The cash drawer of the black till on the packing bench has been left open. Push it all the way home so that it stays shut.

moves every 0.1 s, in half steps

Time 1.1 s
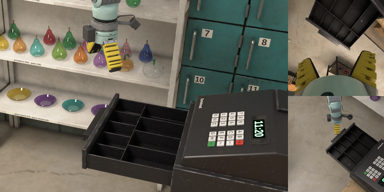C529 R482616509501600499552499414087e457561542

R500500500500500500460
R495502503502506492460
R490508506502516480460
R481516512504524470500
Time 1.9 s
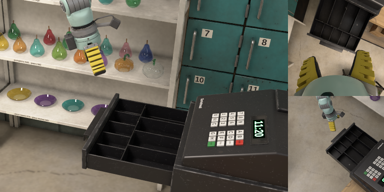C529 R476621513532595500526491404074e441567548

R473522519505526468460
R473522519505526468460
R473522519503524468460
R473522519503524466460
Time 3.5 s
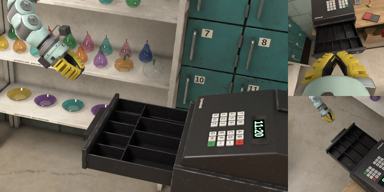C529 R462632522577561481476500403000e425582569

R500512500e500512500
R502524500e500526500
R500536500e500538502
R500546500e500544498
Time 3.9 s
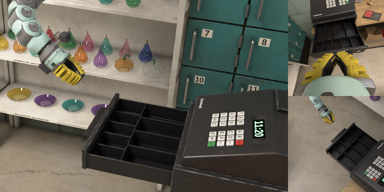C529 R462637522576562481476500403000e425587569

R500556500e503548497
R500554500e503548497
R500548500e502546498
R498544500e500544500
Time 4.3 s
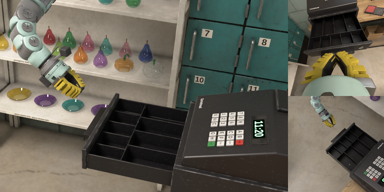C529 R462649522577561481476500403000e426597568

R500544500e500544500
R500544500e500544500
R500540500e500542500
R500538500e498540502
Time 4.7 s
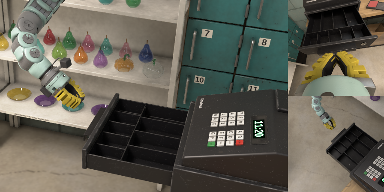C529 R462658522576562481476500403000e426606568

R500542500e500544500
R500546500e500546500
R500546500e500546500
R500544500e500544500
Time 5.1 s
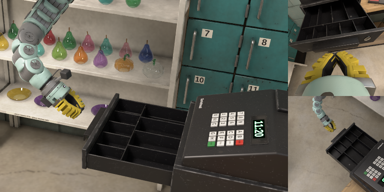C529 R462667522576562481476500403000e425615568

R500542500e500542500
R500542500e500542500
R500540500e500542502
R500534500e497540503
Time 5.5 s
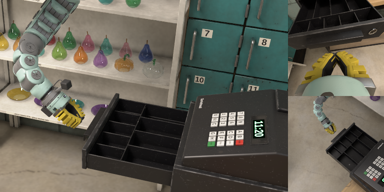C529 R462675522576562481476500403000e426624569

R498522500e495530505
R500510500
hold
hold
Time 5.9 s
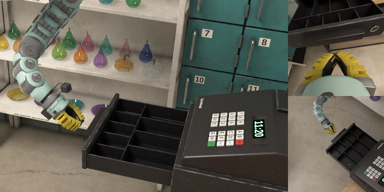C529 R462677522576562481476500403000e425627569

hold
hold
hold
hold
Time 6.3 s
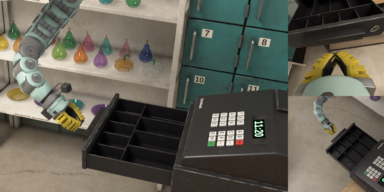C529 R462677522576562481476500403000e425627569

hold
hold
hold
hold
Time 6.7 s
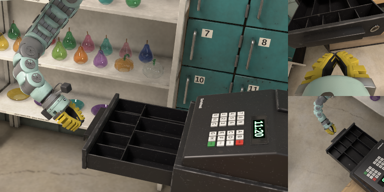C529 R462677522576562481476500403000e425627569

R519500496
R537500492
R550498488
R550498486
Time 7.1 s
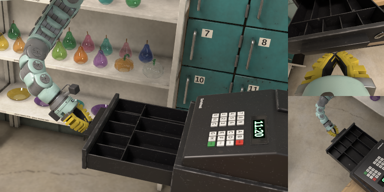C529 R469677520577561481476500403000e428628568

R556500486
R569500482
R580500481
R589500478
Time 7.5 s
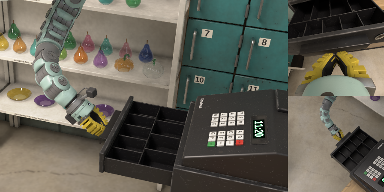C529 R484677516576562481476500403000e435630565

R595500476
R597498476
R595498476
R595498476
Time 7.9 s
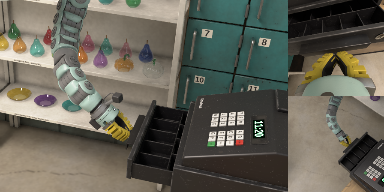C529 R501677512577562481476500403000e448630559

R593498475
R589498476
R576498480
R561498485
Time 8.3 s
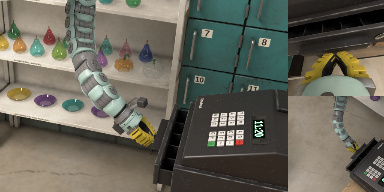C529 R520677507577561481476500403000e462628552

R543498489
R533498491
R526498493
R519498496
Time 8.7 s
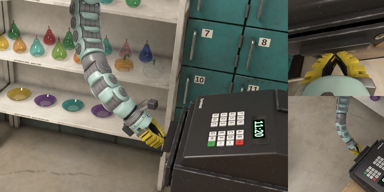C529 R527677506577561481476500403000e469627549

R515498497
R513500497
R507502497
hold
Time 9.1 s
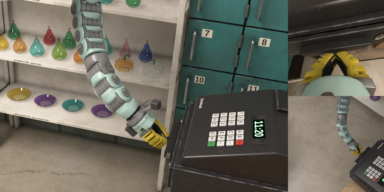C529 R529677505577561481476500403000e471626548

hold
R478500506500500502540
R453498510500500502540
R424492518500500500540
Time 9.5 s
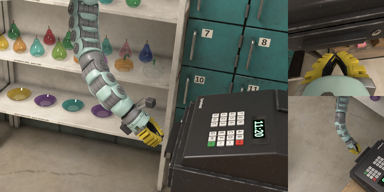C529 R523676507576562481476499403000e467627550

R412480520500500498540
R409470523500500498540
R416466521500500500540
R433468518502498498540
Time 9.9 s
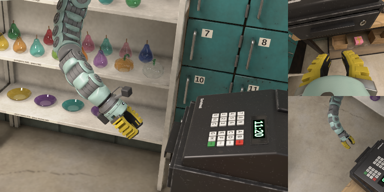C529 R505670511576562480475499403034e450628557

R452472514502498498540
R474482507500500498540
R489492502500498500539
hold
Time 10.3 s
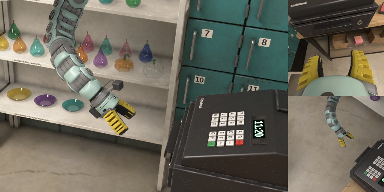C529 R500667512576562481476499403068e444627560

hold
R500500502
hold
hold
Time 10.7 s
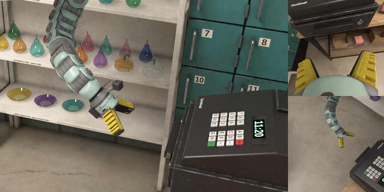C529 R500667512576562481477500403087e444627559

hold
hold
hold
hold
